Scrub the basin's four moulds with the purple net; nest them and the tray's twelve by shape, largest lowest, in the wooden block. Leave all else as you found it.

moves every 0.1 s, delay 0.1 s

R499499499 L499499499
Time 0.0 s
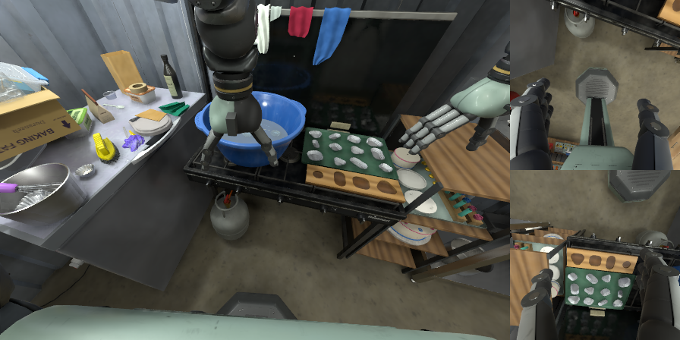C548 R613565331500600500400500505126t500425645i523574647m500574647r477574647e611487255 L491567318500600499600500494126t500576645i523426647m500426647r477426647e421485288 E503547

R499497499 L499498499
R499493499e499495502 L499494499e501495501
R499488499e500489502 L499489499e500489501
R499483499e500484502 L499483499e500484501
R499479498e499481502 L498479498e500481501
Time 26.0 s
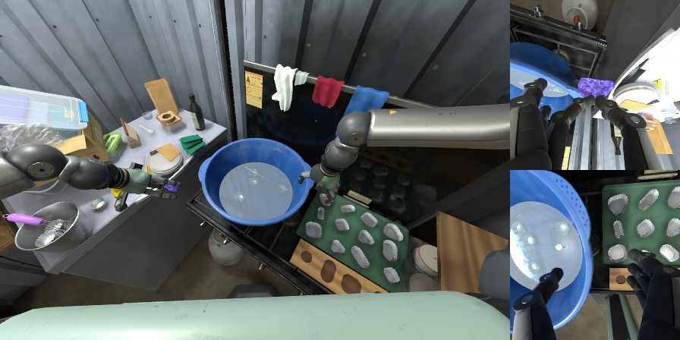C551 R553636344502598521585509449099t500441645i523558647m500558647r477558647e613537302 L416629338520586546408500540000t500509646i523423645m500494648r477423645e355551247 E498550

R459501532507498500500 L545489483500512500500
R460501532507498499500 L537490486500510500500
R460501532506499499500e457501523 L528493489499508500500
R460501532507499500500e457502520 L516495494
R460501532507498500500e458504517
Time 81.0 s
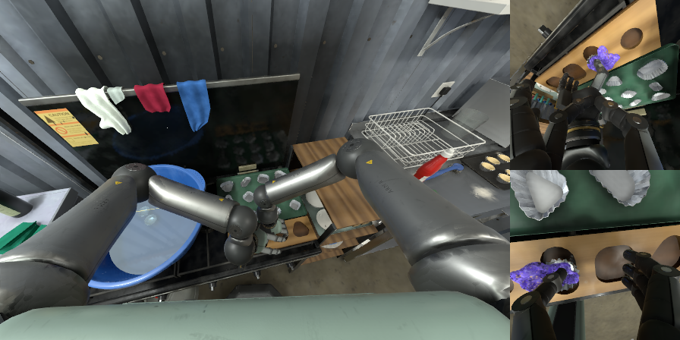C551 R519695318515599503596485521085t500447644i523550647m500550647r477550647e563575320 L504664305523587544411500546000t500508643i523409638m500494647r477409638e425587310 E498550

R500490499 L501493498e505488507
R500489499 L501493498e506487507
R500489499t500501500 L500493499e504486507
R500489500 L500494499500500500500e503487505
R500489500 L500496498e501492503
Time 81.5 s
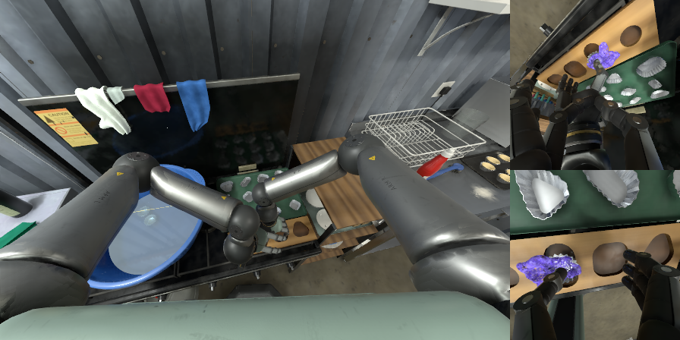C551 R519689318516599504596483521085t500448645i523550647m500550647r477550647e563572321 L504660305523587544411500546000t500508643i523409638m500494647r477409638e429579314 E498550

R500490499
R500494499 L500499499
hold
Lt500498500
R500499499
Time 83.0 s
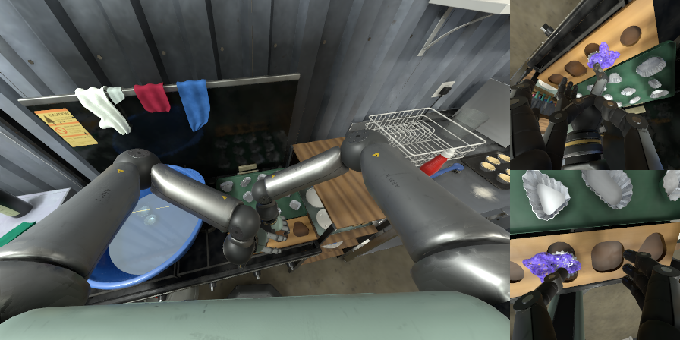C551 R519686318516599504596483521084t500448645i523550647m500550647r477550647e564569321 L504660305523587544411500546000t500508643i523409638m500494647r477409638e430579314 E498550

R500476499 L498498497e501489504
R501471499 L498498497e502489504
R500470499 L498498497e502490503
R500469500 L498498497e502489503
R500470500 L498497498e501491502
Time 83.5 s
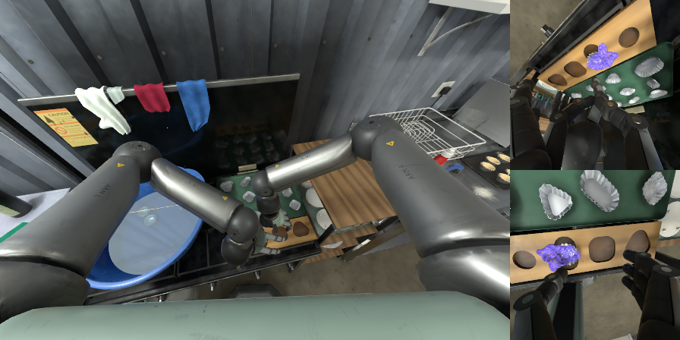C551 R519671318516599504596483521084t500448645i523550647m500550647r477550647e567560322 L503659304523587544411500546000t500508643i523409638m500494647r477409638e432573316 E498550

R500470499 L498498497e498496501
R500471499e497471501 L498498497e497498501
R499473499e495469500 L498498497
R501485500 L494499498
R505504502 L488501498
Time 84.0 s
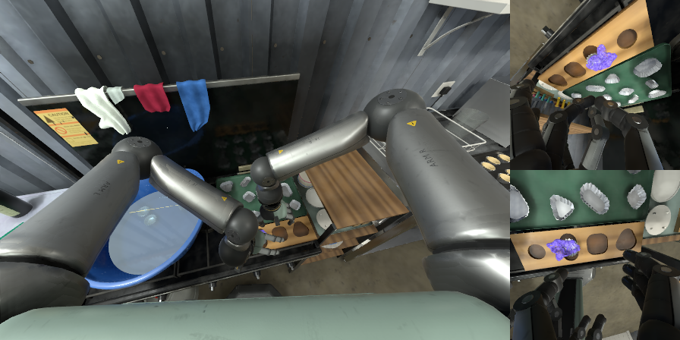C551 R519658318516599504596483521084t500448645i523550647m500550647r477550647e567548323 L502658303523587544411500547000t500508643i523409638m500494647r477409638e433571316 E498550

R508520503 L480504498
R509526504 L472506497
R510528505e507524498 L470506497
R510528504e507524498 L475504497
R510527503 L485502497
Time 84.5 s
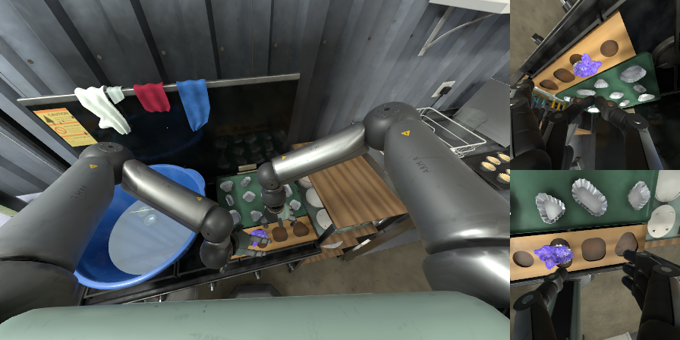C551 R524670320517599503596483521084t500448645i523550647m500550647r477550647e570554322 L489661303523587544411500546000t500508643i523409638m500494647r477409638e417573313 E498550

R510524503 L495500498
R508517503
R504507502
L500499499
hold
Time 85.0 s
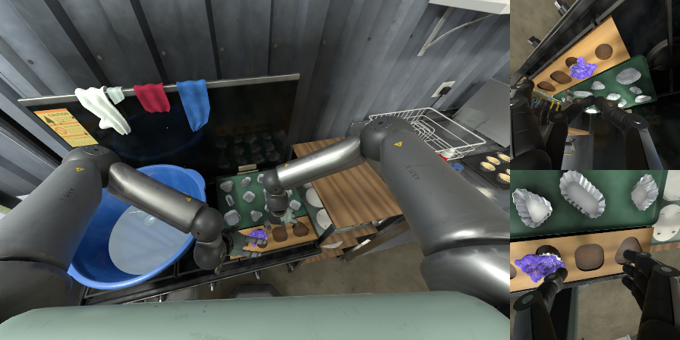C551 R527679322517599504596483521084t500448645i523550647m500550647r477550647e572562321 L486662303523587544411500546000t500508643i523409638m500494647r477409638e409573310 E498550

hold
L501505501500507501500t500501500i500499500m500502499r500499500e486490497
L502510504500514501500t500509501i500494497m500492500r500494496e471487490
L502511508500518500500t500518501i500491494m500482500r500491494e464491484
L503512509500521499500t500519501i500491492m500480501r500490492e462503478
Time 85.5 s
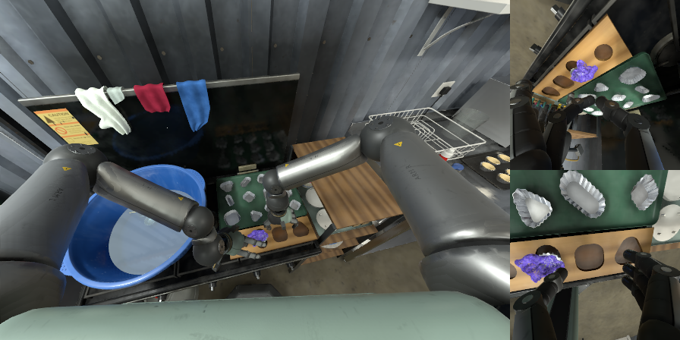C551 R527679322516599504596483521084t500448645i523550647m500550647r477550647e572562321 L487666304529587539420499560010t500515644i523403634m500487647r477404635e401570307 E498550

L504514511500525499500m500486500e466508477
L504516511500526500500t500507500i500497497e478505485
L504516511500526499500i500498498m500498500r500497497e486504489
L504517511500526499500r500497497e493506493
L504516511500526500500t500499500m500501500e502503500
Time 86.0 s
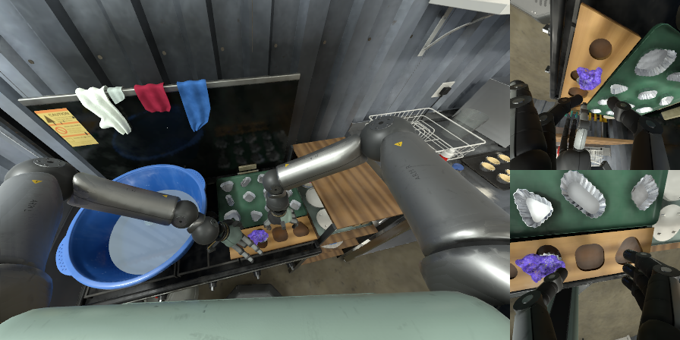C551 R527679322517599504596483521084t500448645i523550647m500550647r477550647e572561321 L490674310545587522456500590037t500528645i523402633m500473647r477400632e390573299 E498550

L505516510500525500500t500499500i500498498e510498508
L505516510500525500500r500497498
L504517511500526501500
L505516510500524501500i500498498r500497497e518505510
L505516506500518500500e515512505
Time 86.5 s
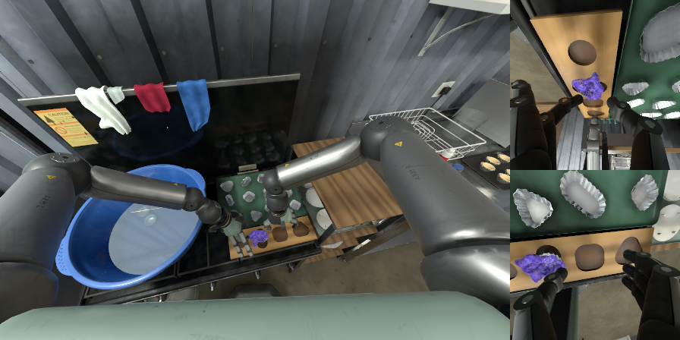C551 R527679322517599504596483521084t500448645i523550647m500550647r477550647e572561321 L492683315550587501498500600035t500527645i523404635m500474647r477399630e396572304 E498550

L505515502500511500500i500496497r500499499e514512504
L505514501500505500500e512510503
L505514500i500495496
L505514500i500496496
L505514499i500496496
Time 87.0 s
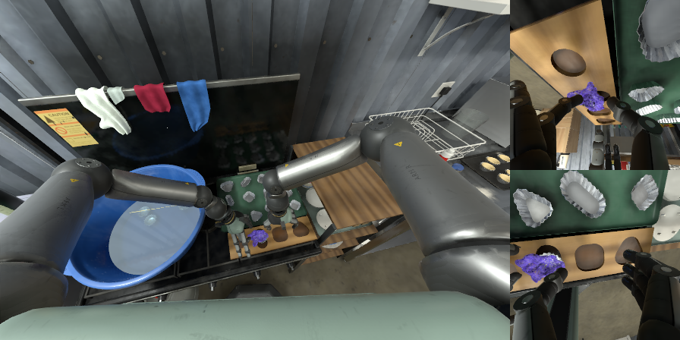C551 R527679322517599504596483521084t500448645i523550647m500550647r477550647e572562321 L494691317550587494512500599035t500527645i523401632m500474647r477398629e403578305 E498550

L505513498
L504511498t500498501m500503500
L502506499t500496501m500506500
Lt500496500
L500503499t500495500m500506500
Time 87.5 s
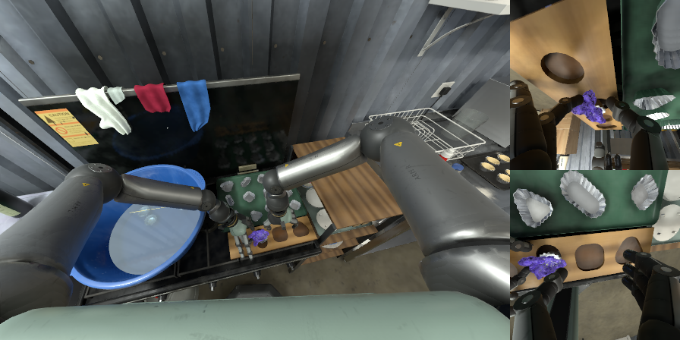C551 R527679322517599504596483521084t500448645i523550647m500550647r477550647e572562322 L496696317550586494512500599032t500526645i523401633m500476647r477398629e406582306 E498550

Lt500494500m500506500
Lm500506500
Lt500494500m500506500
Lt500494500m500506500
Lt500494500m500506500
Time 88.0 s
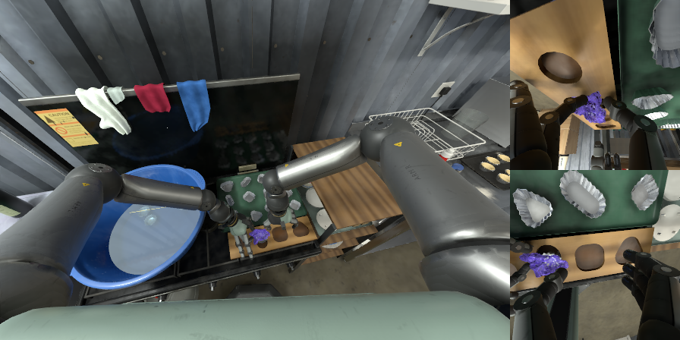C551 R527679322517599504596483521084t500448645i523550647m500550647r477550647e572562321 L496696317550586495512499599020t500521646i523401633m500483647r477398629e406582306 E498550

Lt500499499m500506499
Lm500506499
Lm500506499
Lm500505500
Lm500504500
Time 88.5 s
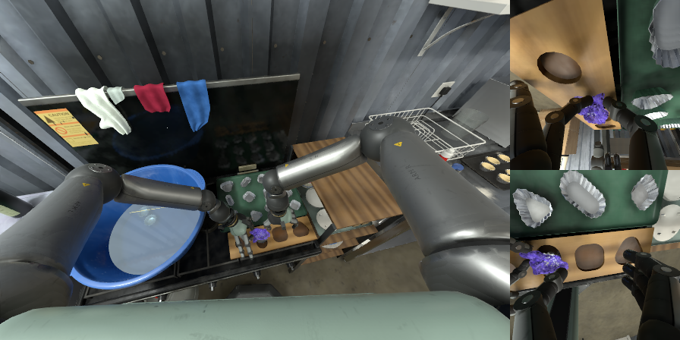C551 R527679322516599504596483521084t500448645i523550647m500550647r477550647e572562321 L496696317550586495512499599013t500522645i523401633m500491646r477398629e406582305 E498550

Lt500499500m500504500
Lt500499500m500505500
Lt500499500m500505500
Lm500505500
Lt500493498i500497497m500509496r500501501
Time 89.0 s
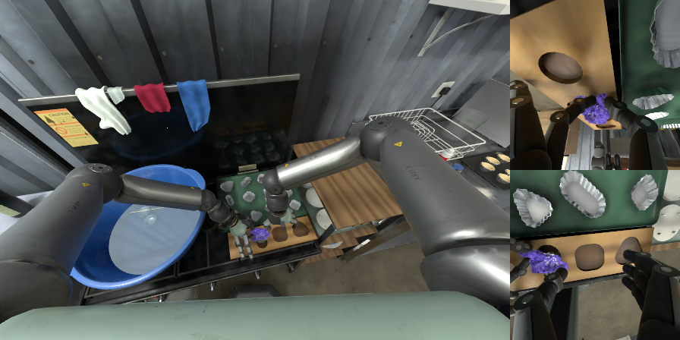C551 R527679322517599504596483521084t500448645i523550647m500550647r477550647e572562322 L496696317550586495512499599010t500523645i523401633m500495647r477398629e406582306 E498550

Li500498498r500503503
Li500499499r500504504
hold
Lr500501501
Li500498498
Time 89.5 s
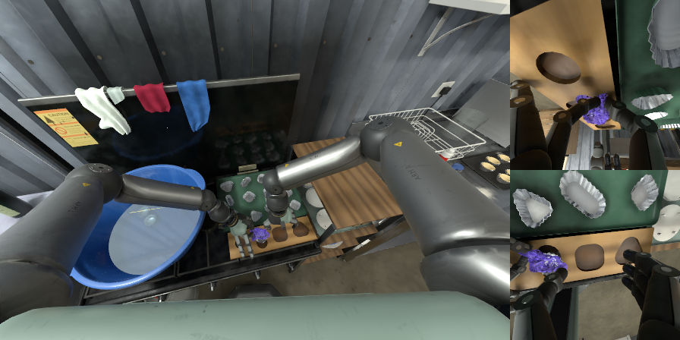C551 R527679322516599504596483521084t500448645i523550647m500550647r477550647e572562321 L497696317550586495512499599001t500521644i523403634m500502644r477401632e406582305 E498550

hold
hold
R494505496
R487510492
R483515490
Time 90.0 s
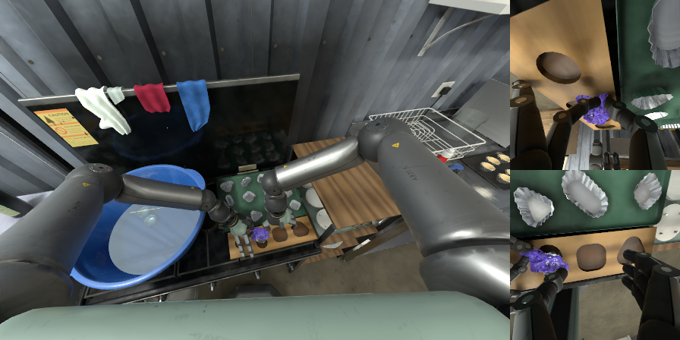C551 R525681321516599504596483521084t500448645i523550647m500550647r477550647e569564321 L496696317550586495512499599001t500521644i523404635m500502644r477401632e406582305 E498550

R483517490
R488519492
R494518496
R498517498
R500515499
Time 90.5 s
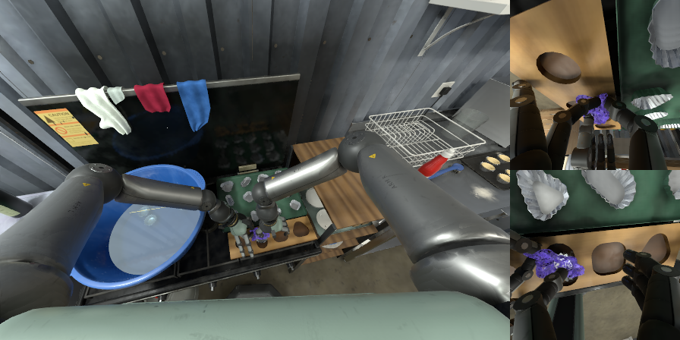C551 R519691318517599503596483521084t500448645i523550647m500550647r477550647e562572320 L497696317550586495512499599001t500521644i523404635m500502644r477401632e406582305 E498550

R500513499
R500510499
hold
R502503499
hold
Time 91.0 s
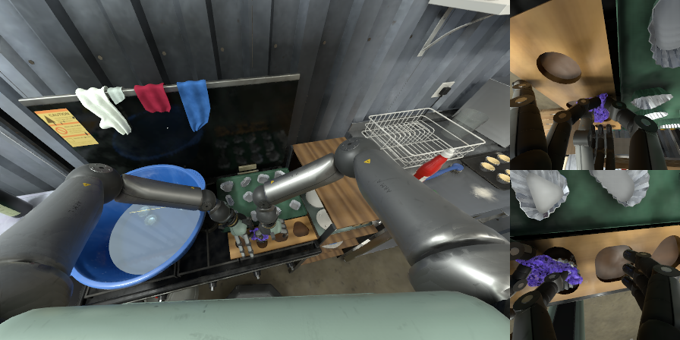C551 R519695318516599504596484521084t500449645i523550647m500550647r477550647e562575320 L497696317550586495512499599001t500521645i523404635m500502644r477401632e406583306 E498550

Rt500498501
hold
L499502496499499501500
L500499493499493501500
L502496491499486500500
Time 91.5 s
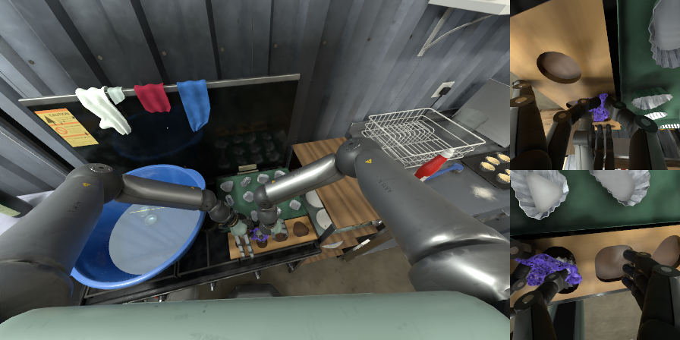C551 R519695318515599503596485522084t500448645i523550647m500550647r477550647e562575320 L497696317550587496510499599001t500521644i523404635m500502644r477401632e406583306 E498550

Rt500498500 L503493492500482500500t500495499i500497497m500503499
L504491492500482500500t500494499i500497498m500505498r500501501
L504491492500482500500t500493498i500498499m500506497r500502502
L504491493500482500500t500492497i500499499m500508496r500504503
L505491493500482499500t500491497i500501501m500510495r500504503e496506495
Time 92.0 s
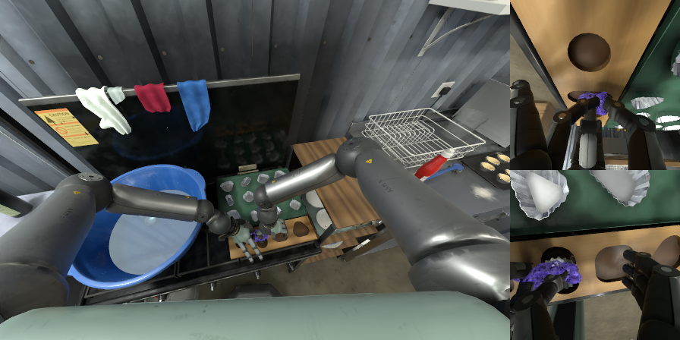C551 R519695318515599503596485521085t500448645i523550647m500550647r477550647e563574320 L498693313548587511478500598000t500519645i523404635m500501644r477402633e401586301 E498550

L505492492500482499500i500503502m500511495r500504503e499506496
L505492492501482500500t500490497i500504503m500512494r500505504
L505491493501482500500t500489496i500504503m500513493r500506504
L505491493500483500500t500487495i500505503m500514492r500504502
L505491492500482500500t500486495m500516491r500502501
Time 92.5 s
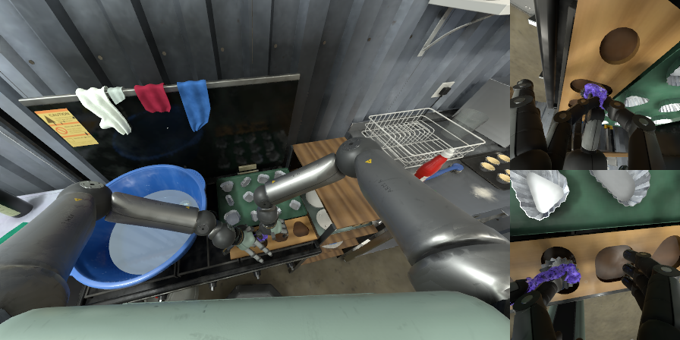C551 R519695318515599503596485522086t500447645i523550647m500550647r477550647e563575320 L501688310541587528444500583000t500519645i523409639m500501644r477411640e400591298 E498550

L506491492501482500500t500486494m500517490r500504502
Rt500500501 L506491493501482500500t500485494i500504502m500518489r500505503
Rt500501501 L506490492500483500500t500484493m500519488e511514497
R501502500501501497500 L507489492500483499500t500483493i500503502m500520487e512516496
Rt500504501 L507488491501482499500t500482492m500521486r500501500
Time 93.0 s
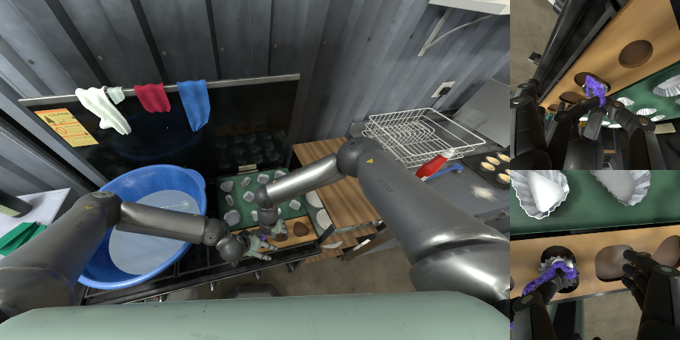C551 R519695318514599503596485522088t500444645i523550647m500550647r477550647e563574320 L502685307530587540420500560000t500519645i523415642m500502645r477416642e405599295 E498550

L507488491501483500500t500481492i500500499m500522486r500499499
Rt500505500 L504492495501490500500t500480491m500523484
Rt500505500 Lt500480491i500499499m500525483
Rt500506500 Lt500479491m500526482
Lt500478490i500500501m500527481
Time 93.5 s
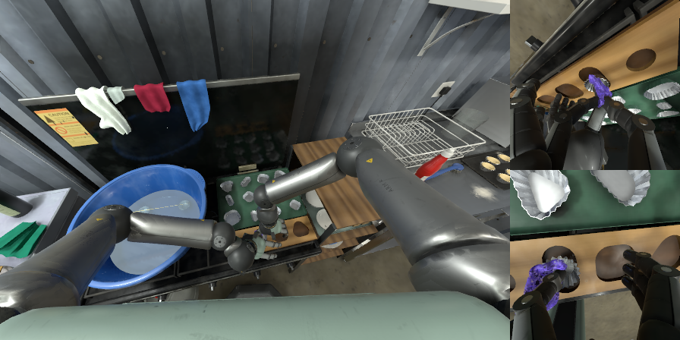C551 R519695318514599503597485522086t500446645i523550647m500550647r477550647e563574320 L504682305523587544411500546000t500518645i523415641m500501645r477415641e408607291 E498550

Li500501501m500528480r500501501
L501497498t500477489i500502501m500529479
Rt500504501 L501493498t500476488i500502501m500530477r500502501
L500489498t500475488i500502501m500531477r500502501e500506493
L499490499t500475487i500502501m500532475r500502501e500505493
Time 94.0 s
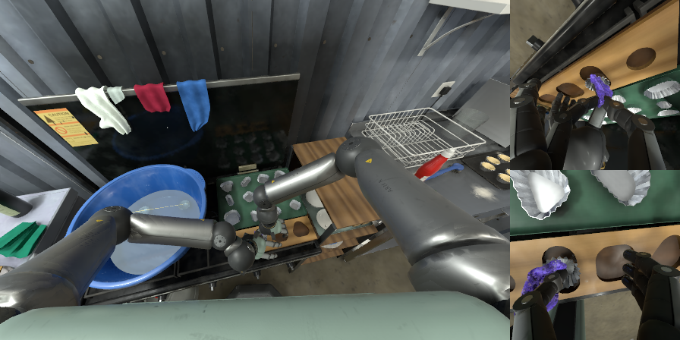C551 R519695318515599503596485521084t500448645i523550647m500550647r477550647e563574320 L504680305524587544411500546000t500518645i523417642m500501645r477417643e408608290 E498550

Lt500474487i500502501m500533475r500502501e500503496
L500496498t500473486i500502501m500534473r500502501
Li500502501m500535472r500502501
L500497498t500472485i500502501m500536471r500502501
Rt500503501 Lt500471485i500502501m500536470r500503501
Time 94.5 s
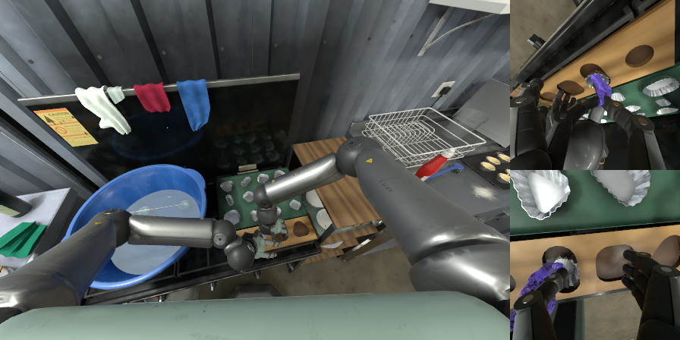C551 R519694318515599503597485521084t500449645i523550647m500550647r477550647e563574320 L504679305523587544411500546000t500518645i523419644m500501645r477419644e408608289 E498550

L500494498t500471484i500502501
L500490498i500502501r500502501e502507491
Rt500503500 L500487498i500502501e503510489
Rt500501500 L499490498t500474487i500502501m500533475r500502501e504511488
Rt500499500 L500493500t500480491i500504502m500526483r500504502e504507492
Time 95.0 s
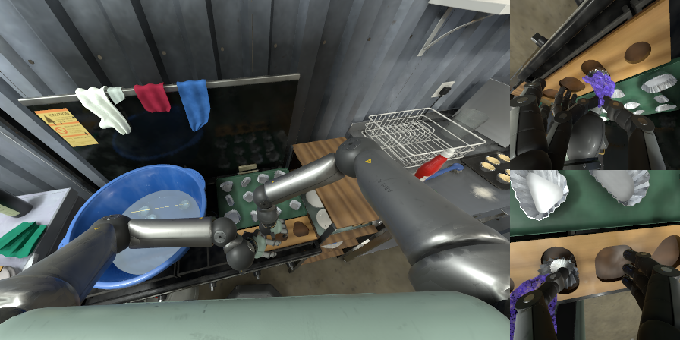C551 R519695318515599504596484521082t500450645i523550647m500550647r477550647e562574320 L504675305523586544411500546000t500517645i523422645m500501645r477422645e408612286 E498550

Rt500499500 Lt500486494m500518489e503502498
Lt500486495i500502501m500518490r500502500
Rt500498500 Lr500499499
Li500499499
Rt500498500 Lr500498499
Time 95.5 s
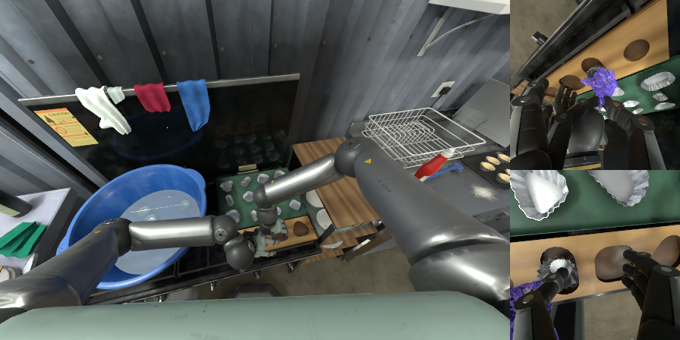C551 R519695318516599504596484521083t500450645i523550647m500550647r477550647e562574320 L504674305523586545411500546000t500518645i523424646m500501645r477425646e409613285 E498550

Rt500498500 Li500498499
Rt500497500 L500500500r500499500
Lr500499500
hold
hold
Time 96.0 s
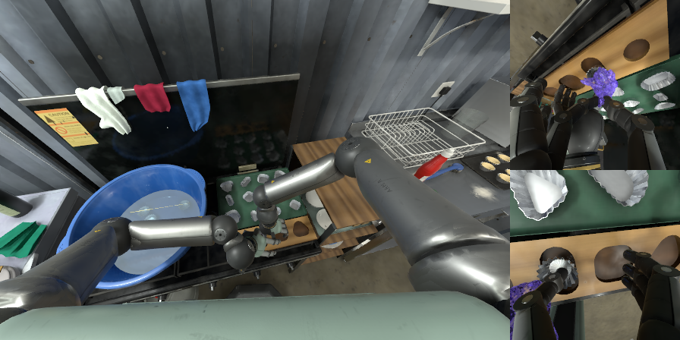C551 R519695318516599504596484521084t500449645i523550647m500550647r477550647e562574320 L504674305523586545411500546000t500518645i523423645m500501645r477423645e409613286 E498550

L500498499
Rt500497501 L501495499
L501491499
L501489499
Rt500496500 L500490499e512514486
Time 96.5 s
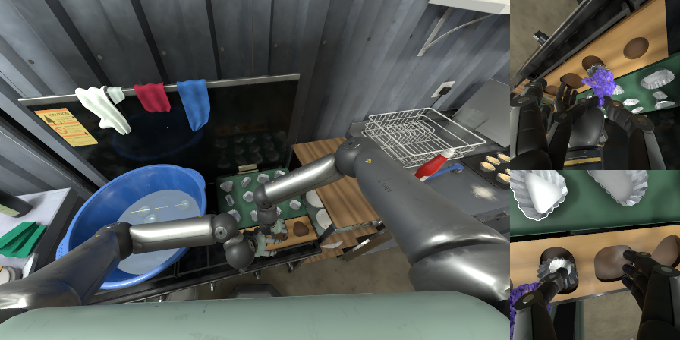C551 R519695318516599504596484521084t500449645i523550647m500550647r477550647e562574320 L504671305524586544411500546000t500518645i523422645m500501645r477422645e411617282 E498550

L499494500e509508491
L500497500e504503498
Le502500500
hold
hold
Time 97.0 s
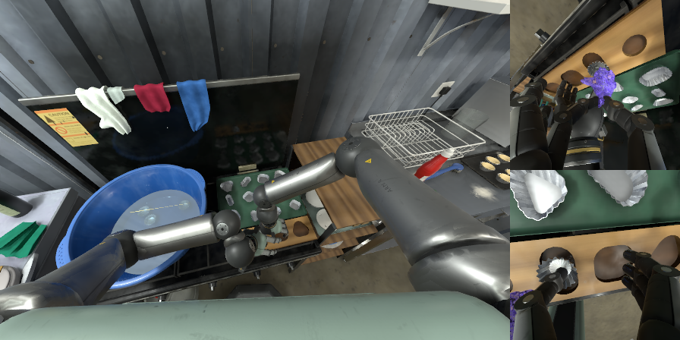C551 R519695318516599504596484521084t500448645i523550647m500550647r477550647e562574320 L504670305523586544411500546000t500518645i523422645m500501645r477422645e413619280 E498550

Rt500496500 L506492499e511524471
L504489499e522542436
L500489497500500500500t500484493m500520488e527541426
L496491498500500501500t500481491m500524484e527529435
L496495499500499501500t500478490m500528481e518514462
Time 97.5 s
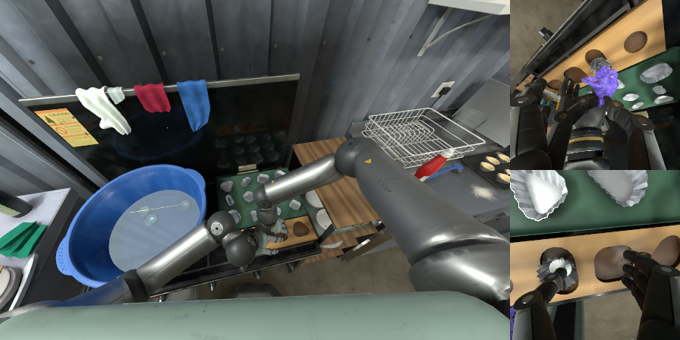C551 R519695318516599504596484521086t500447645i523550647m500550647r477550647e562575321 L504666305524587544412500547000t500518645i523422645m500501645r477423645e424635251 E498550

Lt500476488m500531477e505504489
Lm500530478
Lt500483493i500503501m500523486r500503501
Lt500486494i500502501m500518489r500502501
Rt500499500 Li500501500r500501500
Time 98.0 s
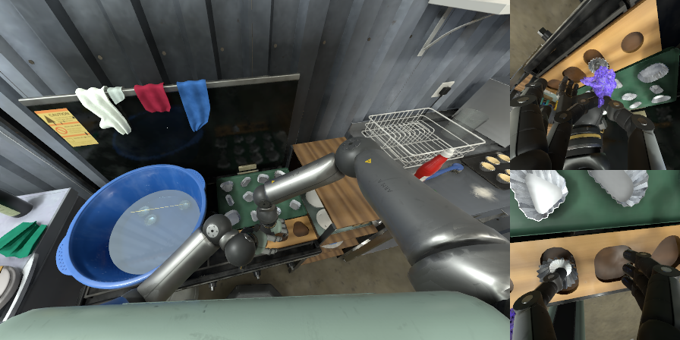C551 R519695318515599504596484521086t500447645i523550647m500550647r477550647e562574320 L504666305523587544411500546000t500518645i523424646m500501645r477424646e425636248 E498550

R501499499 L500497499i500499500r500499500
R501495499 L500495500
R500491499 L501493499i500499499e513504482
R499488499t500501500 L501493498e510503484
R500488499t500502500 L500493498e510503485
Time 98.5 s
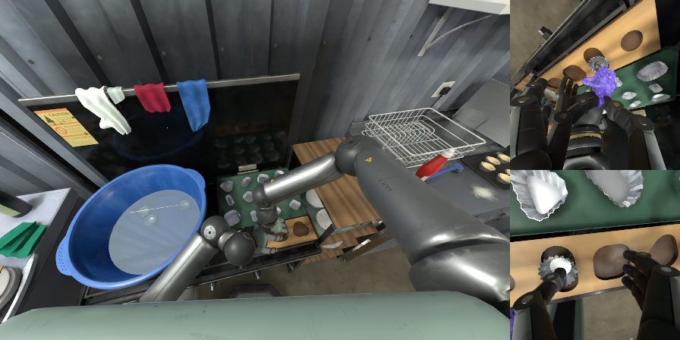C551 R519692318517599504596483521087t500446645i523550647m500550647r477550647e562573321 L504663305523587544411500546000t500518645i523424645m500501645r477423646e430638240 E498550

R501489499 L500494499i500499500e509502487
R500490499 L500496499r500499499e506501493
R500490499 L500498500e502500498
R500493499 Le499500501
hold
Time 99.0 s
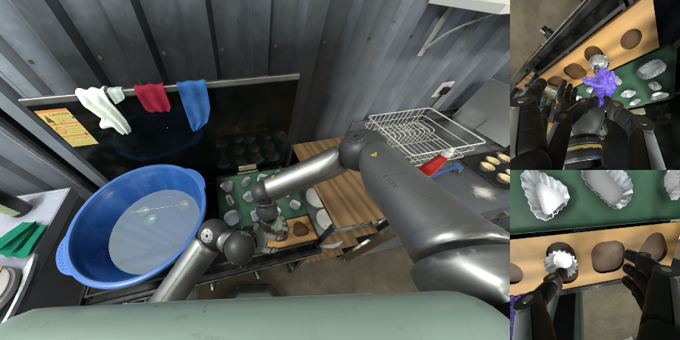C551 R519687318517598504596483521085t500447645i523550647m500550647r477550647e563569321 L504662305523587544411500546000t500518645i523422645m500501645r477422645e433639236 E498550

R500499499
hold
hold
R500492499 L499499498
R500482499 L498499498e497499498
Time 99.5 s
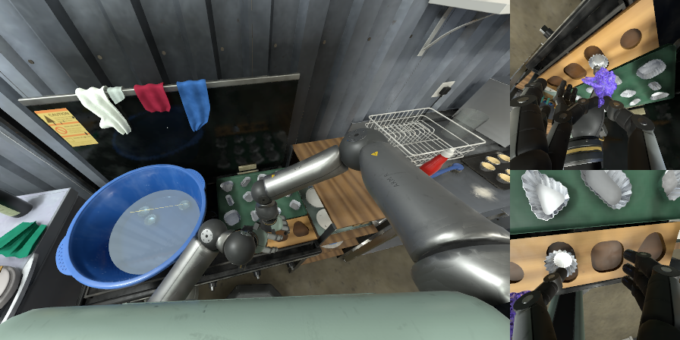C551 R519686318517598504596483521085t500447645i523550647m500550647r477550647e563568322 L504661305523587544411500546000t500518645i523422645m500501645r477422645e433639235 E498550

R500475500 L498498497e495499498
R500473500 L498498497e495499498
R500471499 L498498498e496499498
R500471499 L498498498e496499498
R500471499 Le495499498
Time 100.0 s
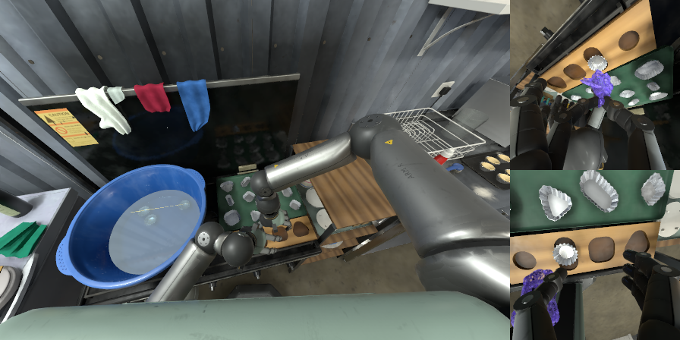C551 R519671318517598504596483521085t500447645i523550647m500550647r477550647e566559323 L503661304523587544411500546000t500518645i523422645m500501645r477422645e431638234 E498550

R500472499 L498499498
R500473499 L498499497
R500476500e501478500 L498498497
R503491501e500485500 L493499498
R506509502 L485501498
